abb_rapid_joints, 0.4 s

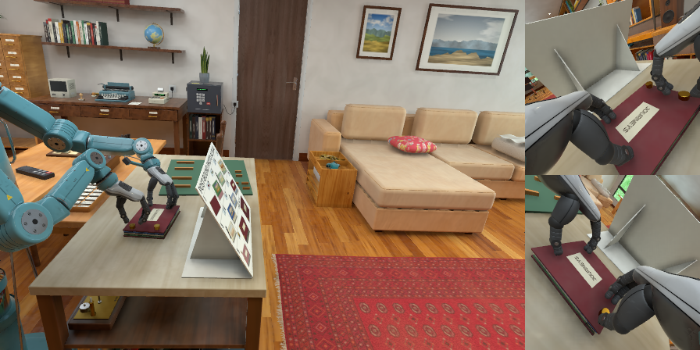R joints 28 16 -52 107 -8 -97 72, 442 -106 854, 0 0 -100, 93 -38 0, 28, tips 15 26 124, 24 68 125, 6 69 125. L joints 49 2 -36 48 63 -58 -30, 551 -8 842, -21 -27 -94, -66 74 -7, 58, tips 19 -11 124, 21 -83 125, 5 -84 125. Torso joints 359. Base. Camera 293 -1109 1388, 49 79 -36, 86 -51 6
T_ROB_R: MoveAbsJ [27.7,16.3,-52.2,107.0,-7.9,-97.4,71.7], vmax, fine, tool0;
T_ROB_R: g_MoveTo 27.9;
T_ROB_R: Set_thumb [15.1,25.7,124.4];
T_ROB_R: Set_index [24.3,68.2,125.4];
T_ROB_R: Set_middle [6.2,69.0,125.5];
T_ROB_L: MoveAbsJ [49.1,2.3,-36.1,48.4,62.8,-57.8,-29.9], vmax, fine, tool0;
T_ROB_L: g_MoveTo 57.7;
T_ROB_L: Set_thumb [19.0,-11.0,124.1];
T_ROB_L: Set_index [21.2,-83.4,125.5];
T_ROB_L: Set_middle [5.4,-83.9,125.2];
Set_torso [358.9];
Set_base [0.0,0.0,0.0];

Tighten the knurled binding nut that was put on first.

T_ROB_R: MoveAbsJ [29.0,24.0,-53.7,111.8,1.3,-87.8,61.0], vmax, fine, tool0;
T_ROB_R: g_MoveTo 29.7;
T_ROB_R: Set_thumb [15.1,25.0,124.6];
T_ROB_R: Set_index [23.6,69.1,125.2];
T_ROB_R: Set_middle [6.2,69.6,125.5];
T_ROB_L: MoveAbsJ [49.0,2.2,-36.1,47.5,62.8,-57.5,-30.6], vmax, fine, tool0;
T_ROB_L: g_MoveTo 58.6;
T_ROB_L: Set_thumb [15.3,-10.0,124.1];
T_ROB_L: Set_index [21.1,-83.6,125.5];
T_ROB_L: Set_middle [4.5,-83.3,124.9];
Set_base [0.2,0.1,0.0];
